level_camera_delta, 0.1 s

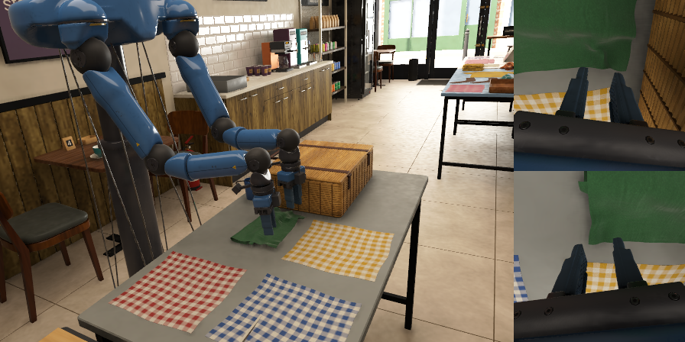R -3 584 1080, 10 100 2, 23 -4 97, 35. L 85 577 1235, 4 100 -3, 69 -1 72, 30. Base. Camera 1451, -3 34 94, 100 7 0

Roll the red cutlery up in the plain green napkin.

R511503501498515503500 L512502502500485500500 B500500500
